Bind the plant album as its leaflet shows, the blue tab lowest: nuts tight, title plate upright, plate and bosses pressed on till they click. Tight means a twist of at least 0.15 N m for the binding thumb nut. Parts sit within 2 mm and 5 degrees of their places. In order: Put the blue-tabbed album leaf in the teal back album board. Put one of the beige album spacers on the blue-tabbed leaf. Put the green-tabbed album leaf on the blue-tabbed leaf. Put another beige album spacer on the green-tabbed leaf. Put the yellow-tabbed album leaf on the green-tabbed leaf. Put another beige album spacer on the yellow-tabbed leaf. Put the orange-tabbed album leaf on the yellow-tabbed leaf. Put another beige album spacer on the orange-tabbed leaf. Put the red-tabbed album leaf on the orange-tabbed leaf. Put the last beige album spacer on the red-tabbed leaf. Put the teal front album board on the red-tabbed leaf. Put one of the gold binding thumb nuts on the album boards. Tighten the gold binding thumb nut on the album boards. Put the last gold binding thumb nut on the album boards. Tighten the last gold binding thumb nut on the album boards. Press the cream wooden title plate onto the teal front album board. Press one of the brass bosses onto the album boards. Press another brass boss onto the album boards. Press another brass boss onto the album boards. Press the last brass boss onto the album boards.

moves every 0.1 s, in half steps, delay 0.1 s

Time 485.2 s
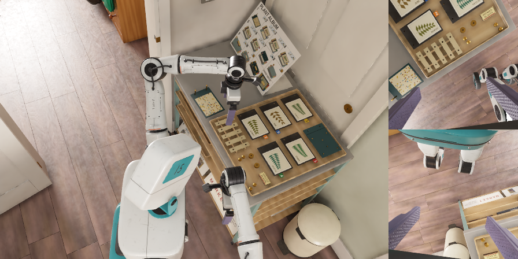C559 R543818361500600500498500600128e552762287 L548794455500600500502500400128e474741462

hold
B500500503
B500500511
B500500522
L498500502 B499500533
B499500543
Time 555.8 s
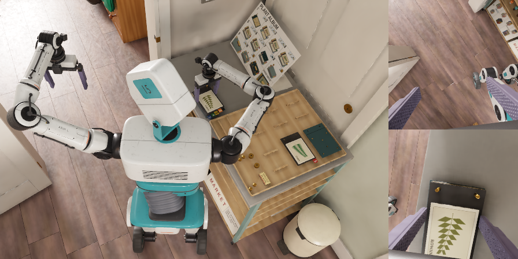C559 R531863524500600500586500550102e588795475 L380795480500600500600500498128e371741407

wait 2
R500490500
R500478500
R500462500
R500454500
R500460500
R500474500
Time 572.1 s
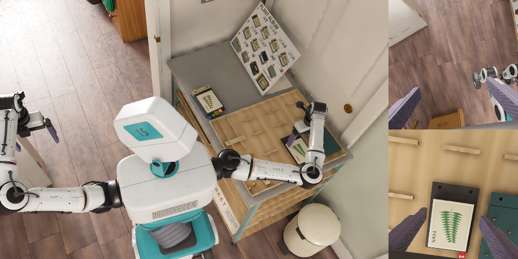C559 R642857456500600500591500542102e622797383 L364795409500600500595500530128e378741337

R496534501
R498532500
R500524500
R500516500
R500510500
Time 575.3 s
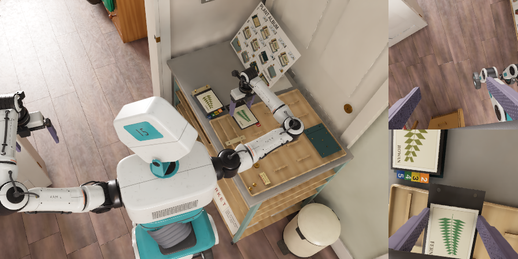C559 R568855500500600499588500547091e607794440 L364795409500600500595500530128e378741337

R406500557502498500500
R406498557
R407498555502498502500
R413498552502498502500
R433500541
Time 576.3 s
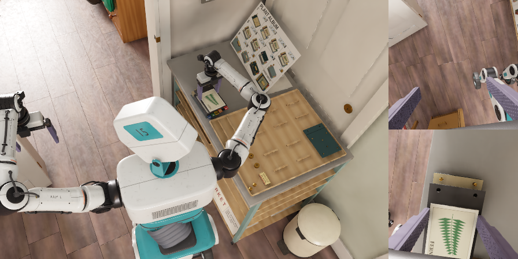C559 R533855520500600500587500549091e582793462 L364795409500600500595500530128e378741337

R494500511
R487500520
R487502520
R492504515
R495508509
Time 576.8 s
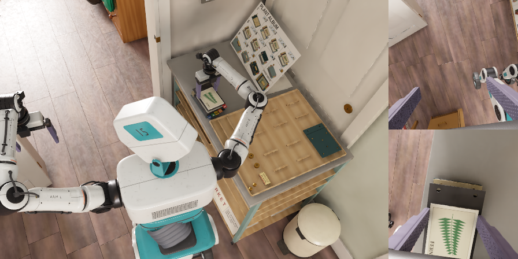C559 R531855524500600500587500550091e577793465 L364795409500600500595500530128e378741337

R498512502
R500516500
R500520500
R500522500
R500522500
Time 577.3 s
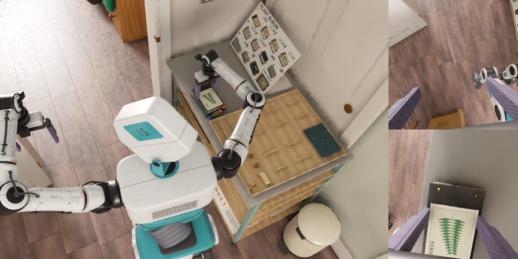C559 R531859525500600500587500549091e577795465 L364795409500600500595500530128e378741337

R500514500
hold
hold
R500500500500500500511
hold
hold
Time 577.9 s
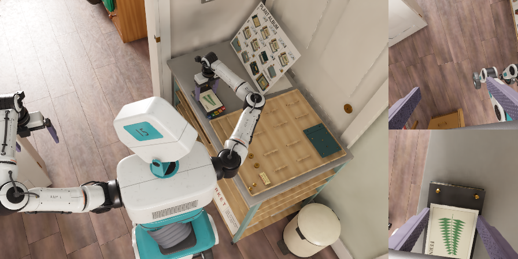C559 R531862524500600500587500549091e577796465 L364795409500600500595500530128e378741337

hold
hold
hold
R500480500
R503462493500496500500
R521464462500476500500
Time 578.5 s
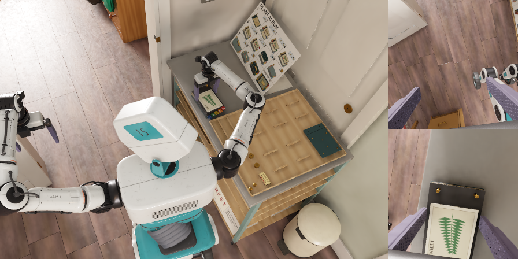C559 R531859524500600500587500550102e577794465 L364795409500600500595500530128e378741337

R542478429500452500500
R553488411498440500500
R554496405498438500460
R552502403498436500460e580500431
R552502403498436500460e572496428
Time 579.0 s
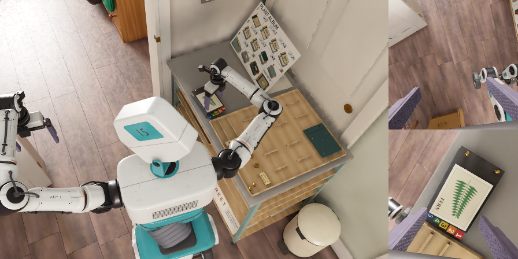C559 R543854504500600501554499584102e599794450 L364795409500600500595500530128e378741337

R554500403498436500500
R554502403496438501500
R552502405496438499460
R552502405498436498464
R552506407498438500500
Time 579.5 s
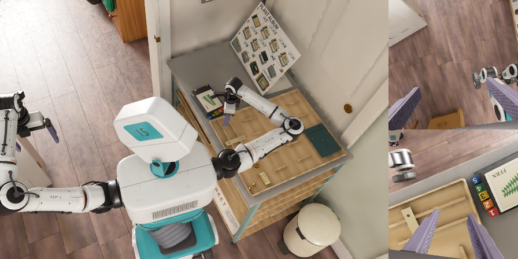C559 R557855478500600501497499600037e616794426 L364795409500600500595500530128e378741337

R547508414498444500500
R535510436498458498500
R522512460496474499500
R511508480496488501500
R503504493498496500500
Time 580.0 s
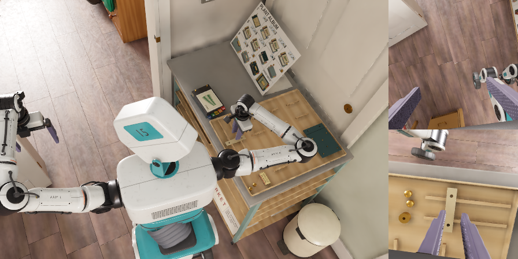C559 R567857461500600500459499591029e621795408 L364795409500600500595500530128e378741337

hold
hold
R500514500
R500530498
R500534500
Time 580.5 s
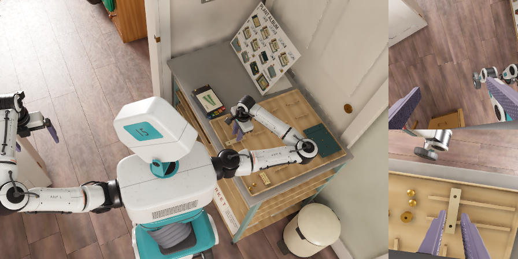C559 R567859460500600500458500591029e621795408 L364795409500600500595500530128e378741337

R500530500
R500524500
R500518500
R500510500
R500504500
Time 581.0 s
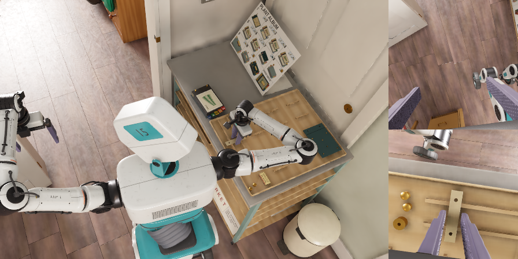C559 R567866460500600500458500591029e621794409 L364795409500600500595500530128e378741337

R500502500
hold
hold
R500500500500500500482
hold
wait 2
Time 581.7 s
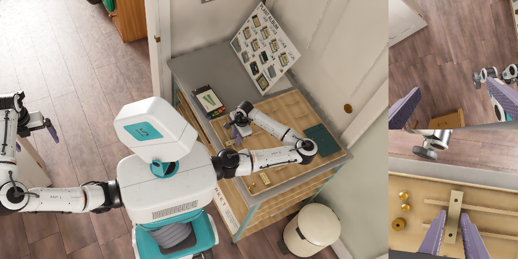C559 R567867460500600500458500591028e621794408 L364795409500600500595500530128e378741337

hold
hold
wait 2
R498478502
R495458509
R483452537500498500500
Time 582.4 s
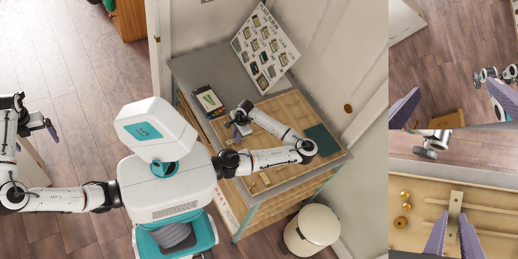C559 R566862461500600500458500591021e621794409 L364795409500600500595500530128e378741337

R470456567
R459472589500498498500
R454490598500496500500
R454498598e451494592 Le500500498
R455500600502498500500e448492585
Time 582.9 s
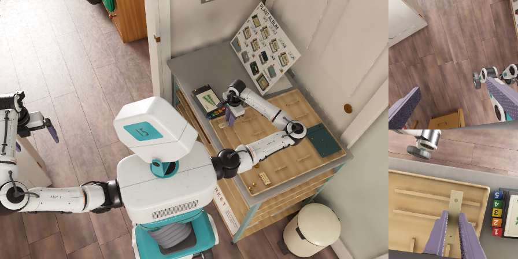C559 R556856484499600498456501590021e611794435 L364795409500600500595500530128e378741337

R455500602504496499500e441494580
R455502600e437496575
R457500600504498499500
R457500600504496499500
R455502602
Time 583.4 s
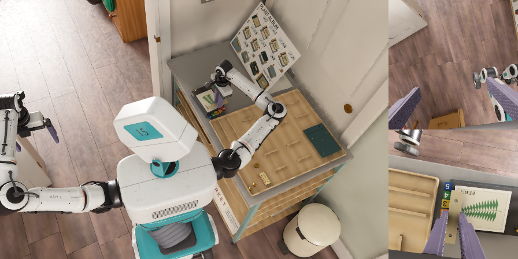C559 R543855511500600499453501588021e592793455 L364795409500600500595500530128e378741337

R455502602502498500500
R458502597502496500500
R461502591
R470502571
R481500547
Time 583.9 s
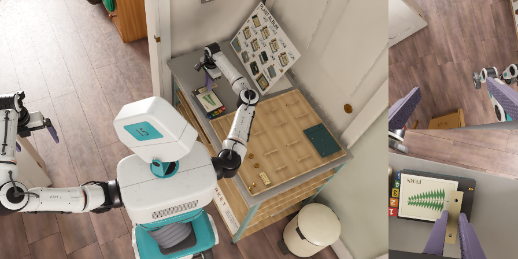C559 R531855535499600498451501587021e565793469 L364795409500600500595500530128e378741337

R494500525504498499500
hold
R503500504502500500500
hold
R498500498
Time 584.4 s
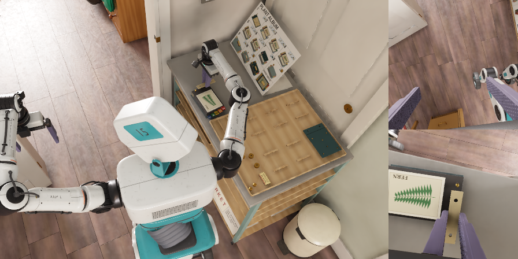C559 R531855539500600500451500587021e561792470 L364795409500600500595500530128e378741337

R486500490
R475502484
R476504486
R480506489
R489508494
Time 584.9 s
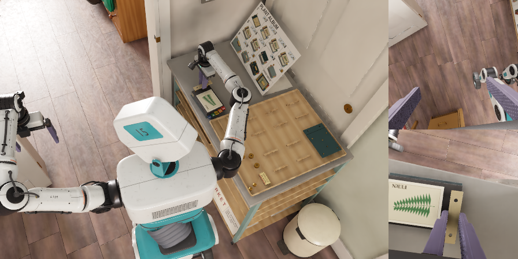C559 R525856535500600500451500587021e562793470 L364795409500600500595500530128e378741337

R496510499
R500514500
R500520500
R500522500
R500520500
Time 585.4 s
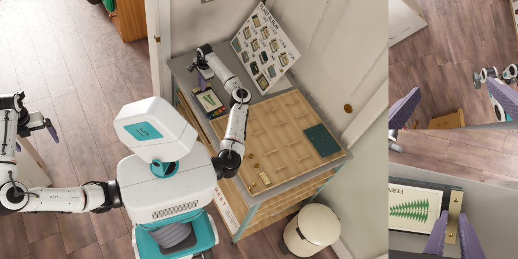C559 R525860535500600500451500587021e562795470 L364795409500600500595500530128e378741337

R502512500
hold
hold
R500502500500500500510
R500502500500500500508
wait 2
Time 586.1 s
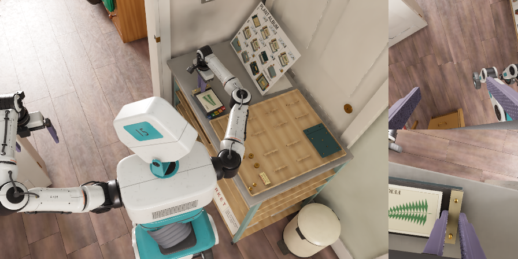C559 R525862535500600500451500587022e562796470 L364795409500600500595500530128e378741337

hold
hold
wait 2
R500480500
R508460497500502500500
R544462481500514500500
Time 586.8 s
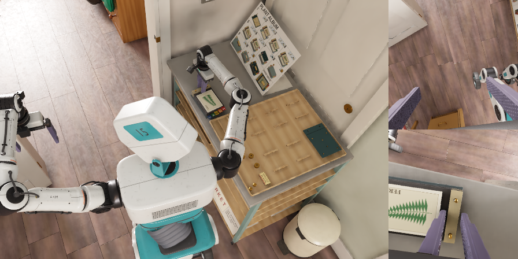C559 R525859535500600500451500587029e563794469 L364795409500600500595500530128e378741337

R582480465500526500500
R601492456500532500500
R600496454500532500540
R598500455498532500540
R600500454498532500540
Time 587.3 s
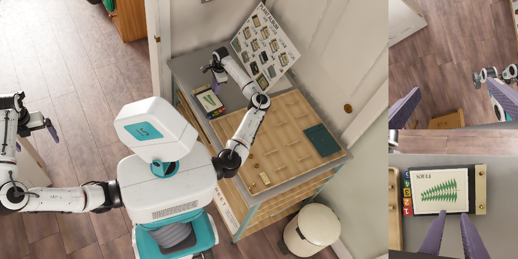C559 R548855525500600501474499597029e588793458 L364795409500600500595500530128e378741337

R602500454498532500540e572496442
R600500454498532500540
R598500455498532500540
R600500454498532500540
R600500454500532500540
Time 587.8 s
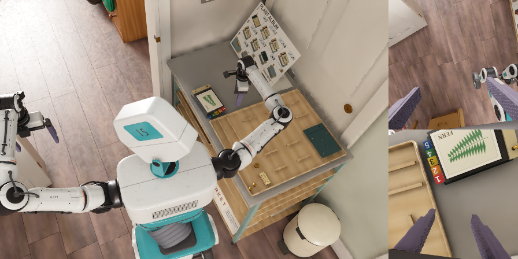C559 R576855512500600500505500600090e607794441 L364795409500600500595500530128e378741337

R600502454500532500524
R600502454498532498500
R600500454498532498500
R600500454500532500500
R600500454500532500500
